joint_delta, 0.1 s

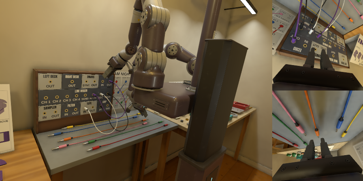R joints -32 63 24 89 125 -42 -5, 365 -145 57, 0 -64 -77, 100 0 0, 22. L joints -19 4 18 137 70 -27 -32, 414 172 334, 59 26 -77, -41 91 -1, 21. Torso joints 828. Base. Camera -372 647 456, 72 -66 -21, -65 -75 12

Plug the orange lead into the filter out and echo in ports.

R500505499495498501500500 L501500500500500500499500 B500500500
